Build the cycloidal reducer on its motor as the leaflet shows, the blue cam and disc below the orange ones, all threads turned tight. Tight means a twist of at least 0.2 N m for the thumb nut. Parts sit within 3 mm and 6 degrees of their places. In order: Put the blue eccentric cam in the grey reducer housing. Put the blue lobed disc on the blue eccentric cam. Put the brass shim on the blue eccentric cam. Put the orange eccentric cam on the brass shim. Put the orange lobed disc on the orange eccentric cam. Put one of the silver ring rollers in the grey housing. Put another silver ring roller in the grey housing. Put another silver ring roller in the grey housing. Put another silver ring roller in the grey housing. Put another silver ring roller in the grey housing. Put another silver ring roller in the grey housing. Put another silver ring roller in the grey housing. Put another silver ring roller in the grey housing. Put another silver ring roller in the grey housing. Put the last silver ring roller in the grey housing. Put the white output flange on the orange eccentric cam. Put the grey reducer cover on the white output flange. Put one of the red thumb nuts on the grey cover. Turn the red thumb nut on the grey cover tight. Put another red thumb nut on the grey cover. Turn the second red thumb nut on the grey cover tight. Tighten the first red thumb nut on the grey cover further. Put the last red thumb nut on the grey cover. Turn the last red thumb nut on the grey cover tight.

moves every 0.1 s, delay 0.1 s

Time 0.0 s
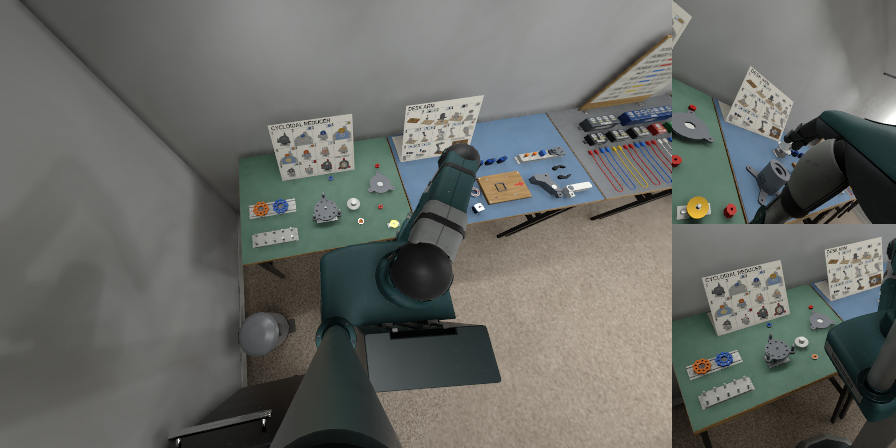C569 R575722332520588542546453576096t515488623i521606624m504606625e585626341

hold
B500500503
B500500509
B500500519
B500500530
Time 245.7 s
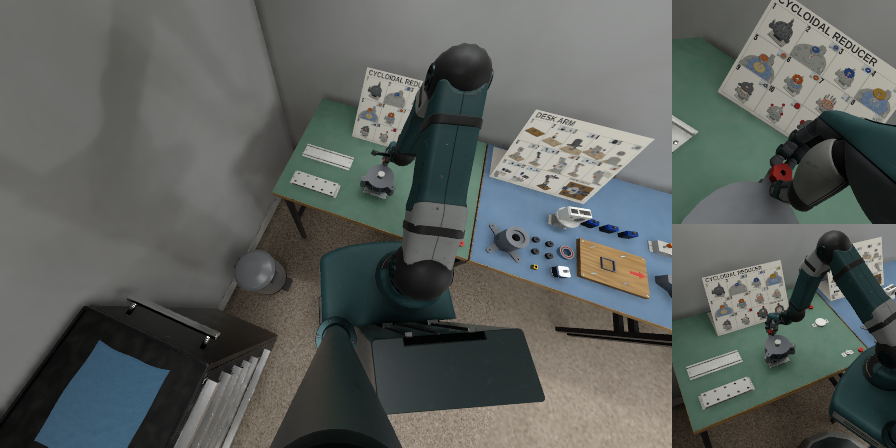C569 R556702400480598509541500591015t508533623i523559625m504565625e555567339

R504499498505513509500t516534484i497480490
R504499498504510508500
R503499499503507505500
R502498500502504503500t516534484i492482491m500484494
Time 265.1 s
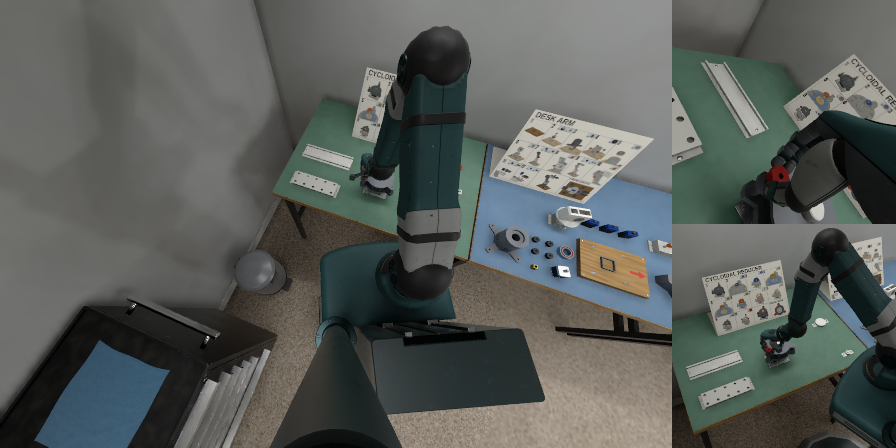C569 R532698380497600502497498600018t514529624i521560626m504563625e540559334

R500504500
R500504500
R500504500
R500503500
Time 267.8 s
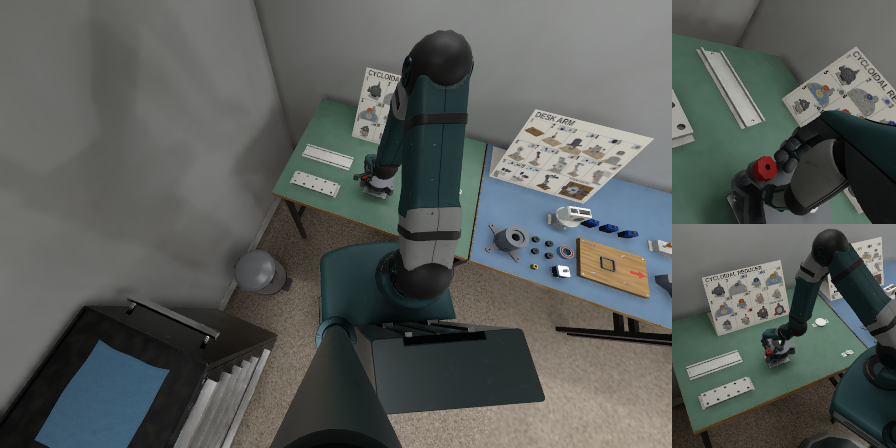C569 R537700383500600500497500600028t515524624i521569625m504565624e542561336

R476500500500494500500i500501500m500503501
R477500497501495500500t508506500
R488500482501497500500t507508500i500501500
R501500471500500500500t504506500
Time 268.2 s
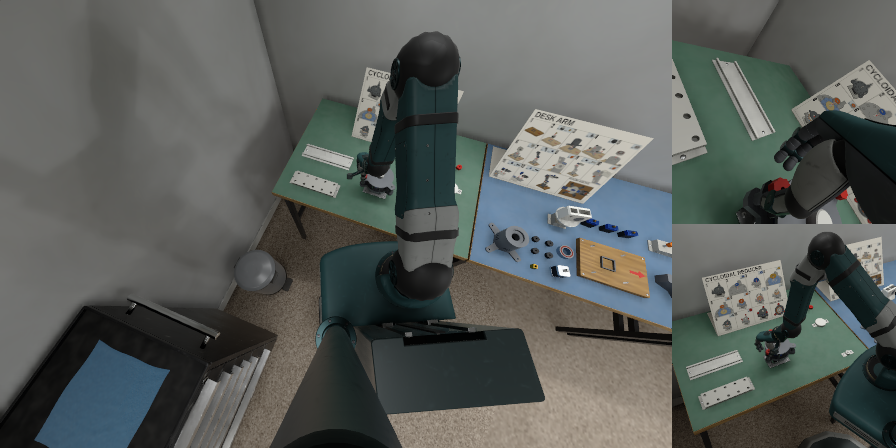C569 R529700383500600500489500599034t514520625i521569625m504569625e537562336

R514500482500503500500t500501500
R520500497500506500500t498499500
R526501499499507500500m499491498
R525501502499506500500m499490497
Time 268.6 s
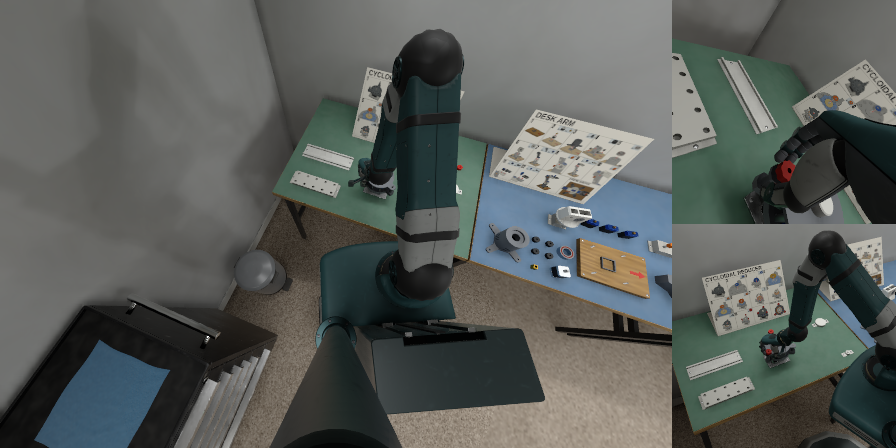C569 R532700377500600501492499600033t516525624i521570625m505577627e539560335

R516501517i499493499m500492497
R502501527i499491499m500499500
R488500518500497500500m500502501
R479500502500495500500i500499500
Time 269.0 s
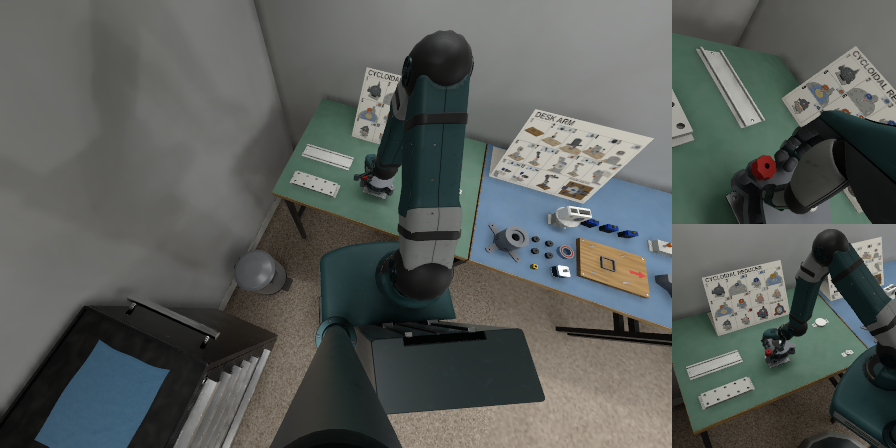C569 R537700383500600500497500600028t515525624i521569625m504567624e542562336

R475500500501494500500i500501500
R478500497501495500500t508506500
R488500482500497500500t507508499
R501500471i500501500
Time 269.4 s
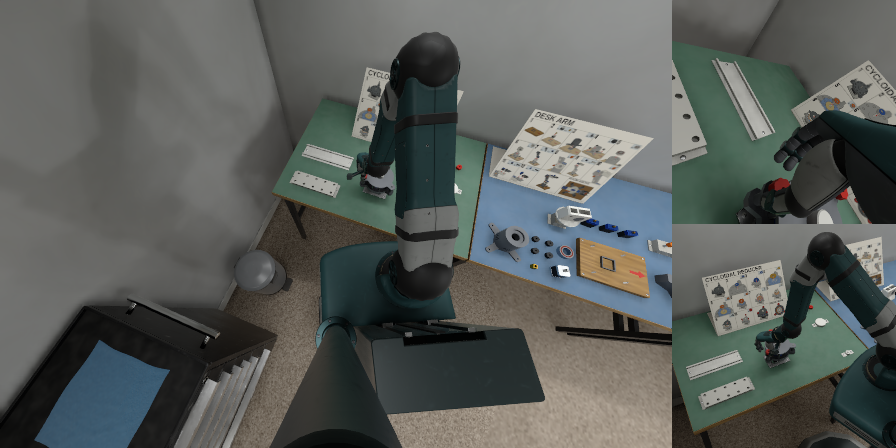C569 R529700383500600500489500599033t514520625i521569625m504569625e537562336

R513499482500503500500t500501500
R521500497500506500500t499499500
R526502499499507500500m499491498
R525501502500506500500t499499500m499490498
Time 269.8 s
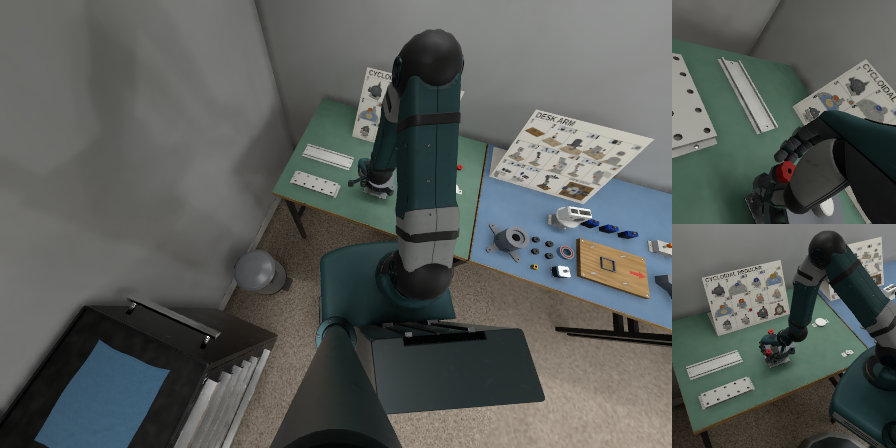C569 R532700377500600500492500600033t516525624i521570625m505577627e539560335

R516501517i499493499m500492498
R502501527i499491499m500499499
R488500518499497500500m500502500
R479500502500495500500i500499500
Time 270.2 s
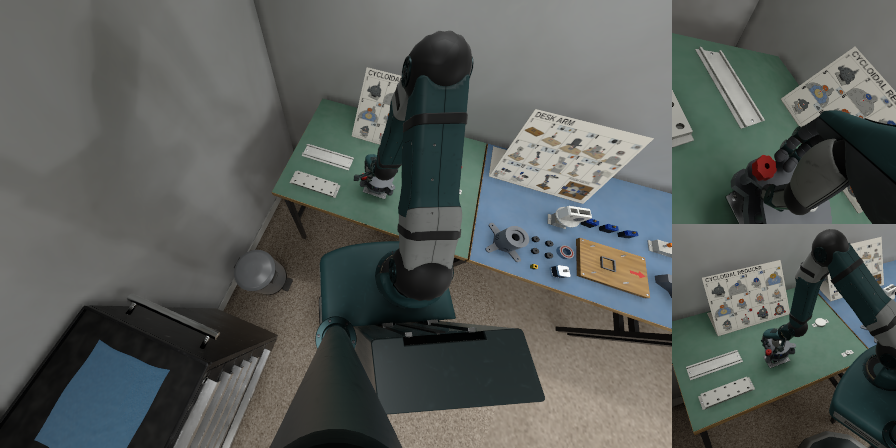C569 R537701383500600500497500600029t516524624i521569625m504567624e542562336

R475500500500494500500i500501500
R478500497500495500500t507506500
R488500482500497500500t506508499
R501500471
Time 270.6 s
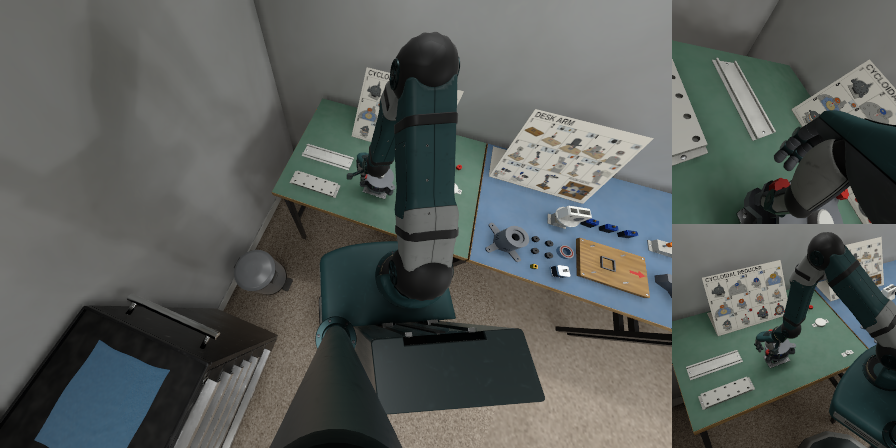C569 R529701383500600499489501599033t514521625i521569625m504569625e538562336

R513500482501503500500t500501500
R521500497500505500500t499499500
R527501499499507500500m500492499
R525501502499506500500t499499500m500490498
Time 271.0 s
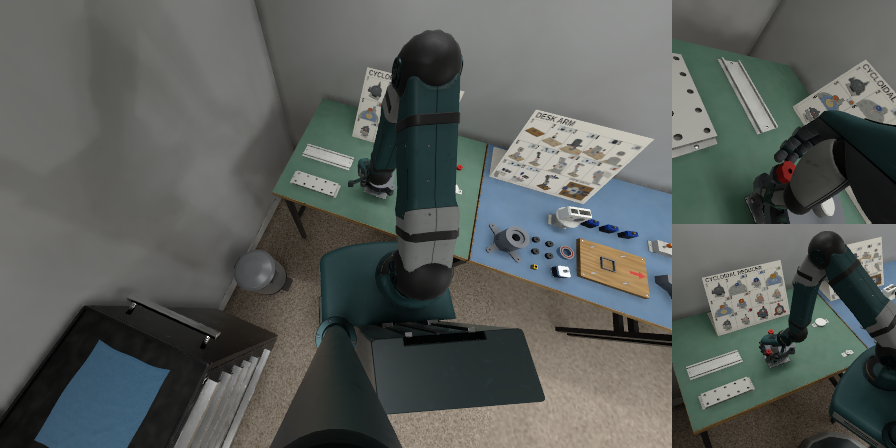C569 R532700377500600501492499600033t516525624i521570625m504577626e539561335

R515501517m500492498
R502501527i498491499m500498499
R489500518500498500500i499496500m500501501
R480500503500495500500i500499500m500502501
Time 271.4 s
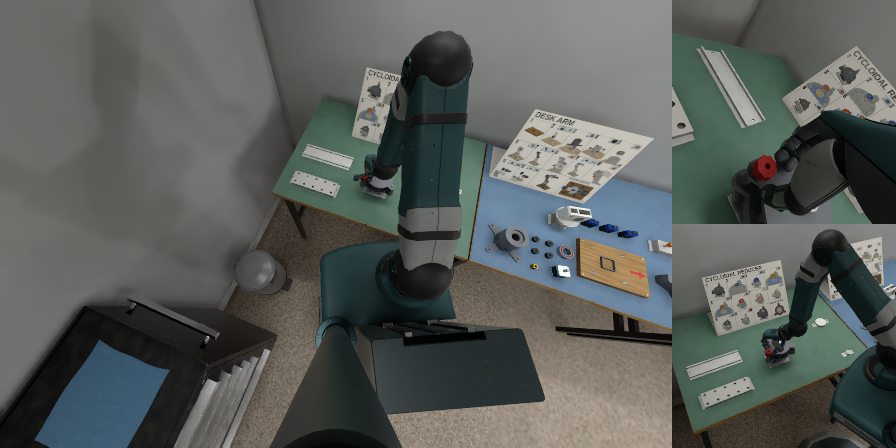C569 R537701383500600500497500600029t515524624i521570625m504567624e542562336

R475499500501494500500i500501500
R477500497501495500500t507506500m500501500
R488500482500497500500t507508500i500501500
R501500471t503506500
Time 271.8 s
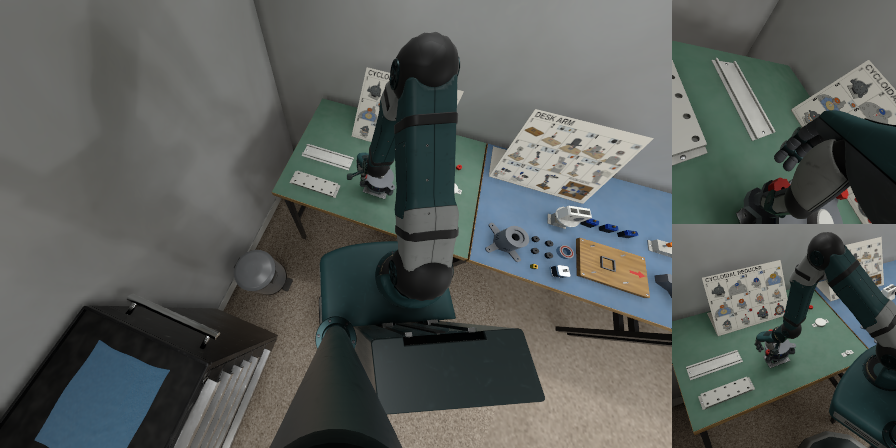C569 R529701383500600500490500599034t514520624i521569625m504569625e537562336

R513499482500503500500t500501500
R520500497500506500500
R526502499500507500500m499491498
R525501502500506500500t499499500m499490497
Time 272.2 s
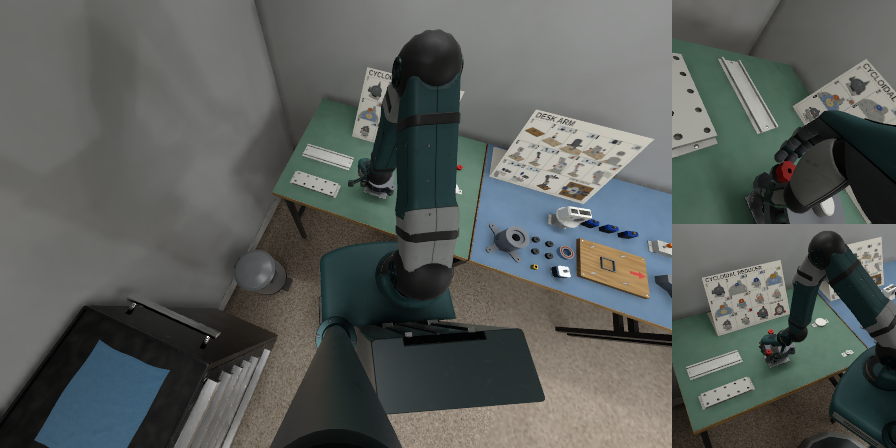C569 R532700377500600500492500600033t516525624i521570625m505577627e539561335

R516501517i499494500m500492498
R506501529i499491499m500499500
R500500523m500501501
Ri500499500m500502501
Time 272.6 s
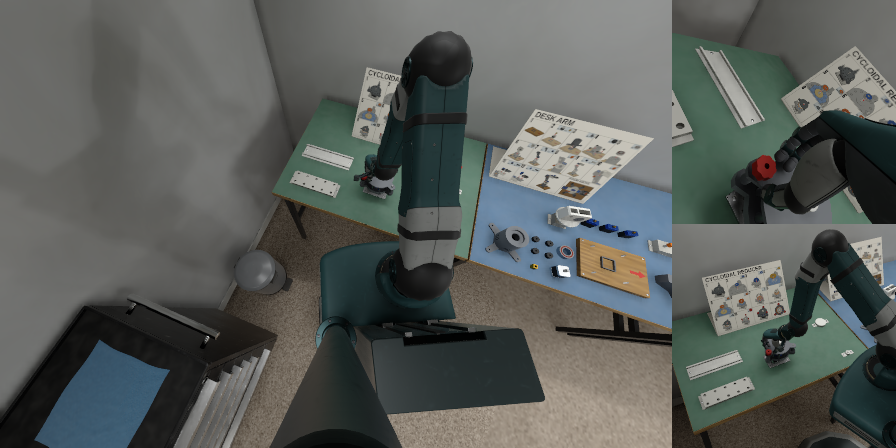C569 R537701383500600500497500600029t516525624i521570626m504567625e542562337

R500499501500500500500i500501500
hold
Rt502502500
R497500499500499500500
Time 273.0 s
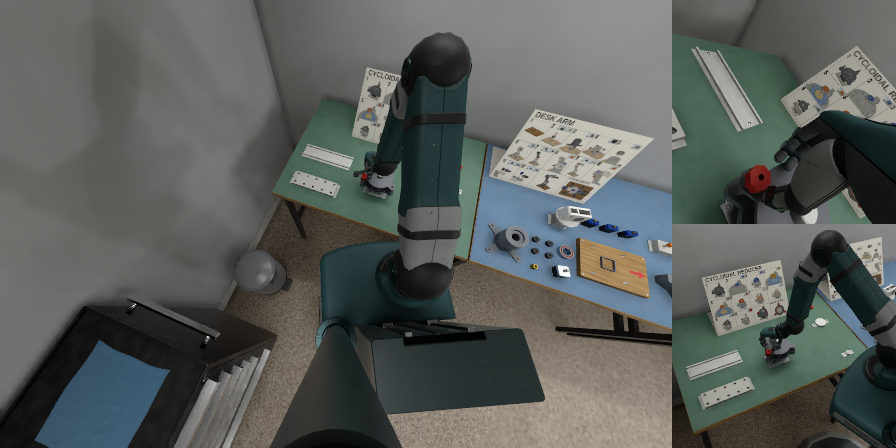C569 R537701385500600500497500600031t514523625i521569625m504569626e542562337

R488500495500497500500
R480500494500495500500t503502500
R475500498500494500500t506503500
R477500497500495500500t509506499
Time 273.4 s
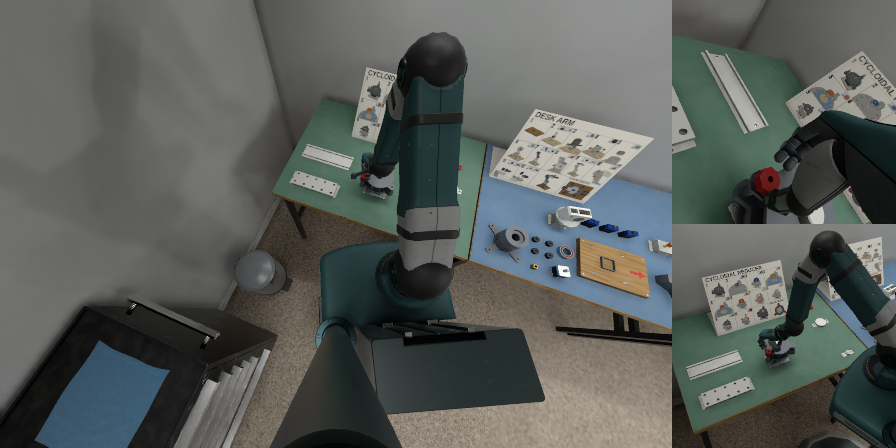C569 R533701383500600500493500600034t509520625i521569625m504569626e539562336

R488500482t508509499
R501500471500500501500t503505499
R513500482500503501500t499500500
R521501497500505500500t497498500
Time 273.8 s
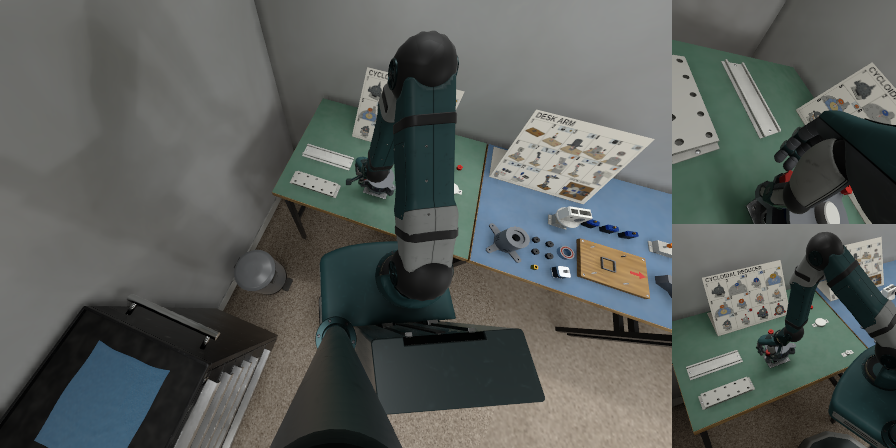C569 R528701377500600500489500599029t518526624i521569625m504571626e537561335

R527502499499507500500
R525501502499506500500m500490497
R515501517i499493499m500493497
R502501527i499491499m500499499
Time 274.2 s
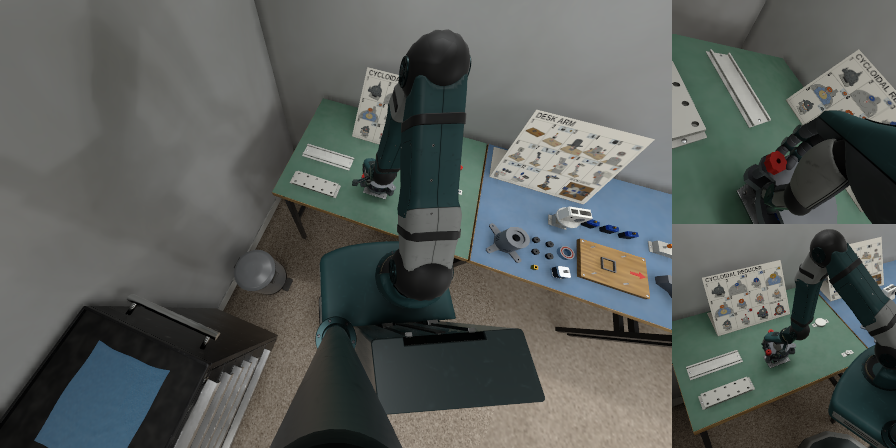C569 R536701377500600500496500600034t516525624i522576626m504570626e542561335

R488500517500497500500m500502501
R480500502500495500500i500499500
R476499500501494500500i500501500
R478500498501495500500t506506500
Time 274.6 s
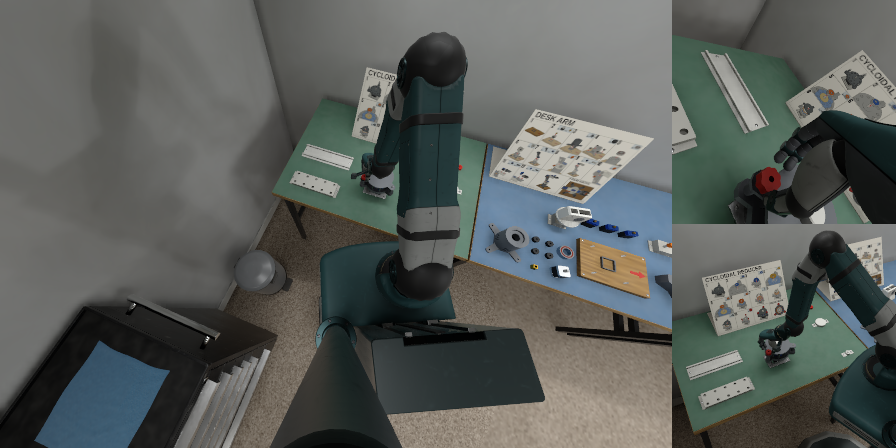C569 R533701383500600499493501600034t510520624i521568625m504569625e540562336

R487500482t506508500
R501500471
R513500482500503500500t500501500
R521501497499505500500t499499500
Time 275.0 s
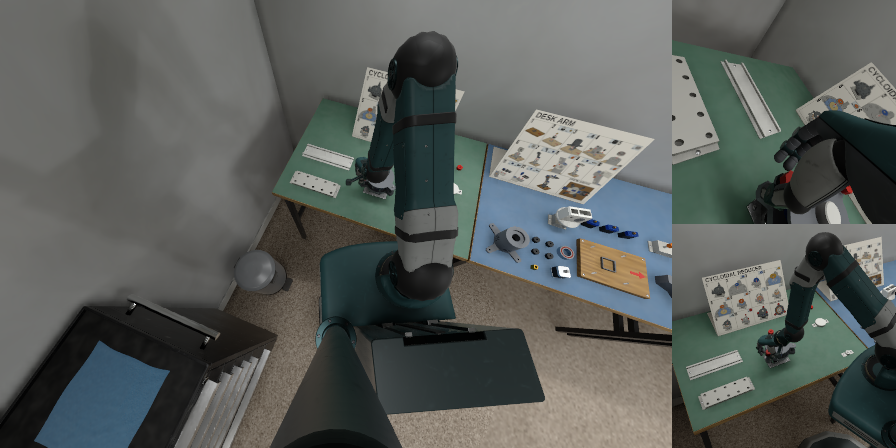C569 R529701377500600500489500599030t516526624i521569625m504571626e537561335

R526502499499507500500m499491498
R525501502499506500500t499499500m499490497
R516501517m500492498
R503501527i499491499m500499500
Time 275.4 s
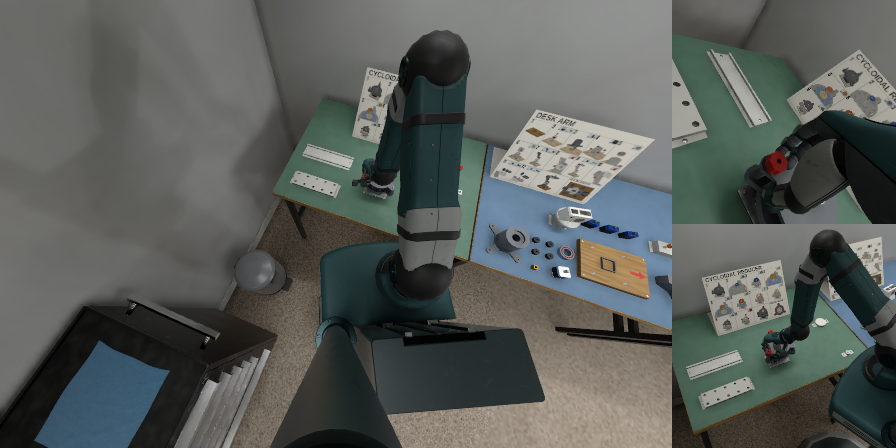C569 R536701377500600500496500600033t516525624i522577626m504569625e542561335

R488500518500497500500m500502501
R479500503500495500500i500499500
R475499500501494500500i500501500
R478499497501495500500t507506500
